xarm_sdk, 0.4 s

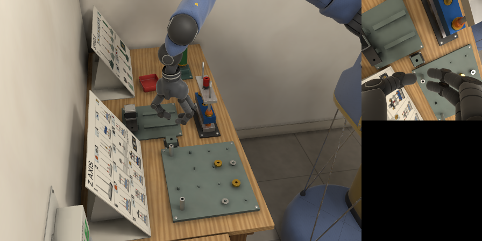R 821 -78 127, -3 0 -100, -88 48 3, 20, tips 0 -22 159, 15 21 161, -15 21 160. Base. Camera 961 933 976, -12 -76 -64, -99 16 0
arm.set_servo_cartesian([821.3, -78.2, 127.2, 178.3, -0.7, -118.8])
arm.set_gripper_position(114)
arm.move_thumb(0.0, -22.2, 158.9)
arm.move_index(15.2, 20.6, 160.6)
arm.move_middle(-15.2, 20.9, 160.3)
base.move(0.0, 0.0, 0.0)

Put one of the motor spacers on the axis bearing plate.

arm.set_servo_cartesian([842.9, -30.2, 79.5, 179.3, 0.1, -119.0])
arm.move_thumb(0.0, -21.6, 159.1)
arm.move_index(15.2, 20.5, 160.7)
arm.move_middle(-15.2, 20.9, 160.4)
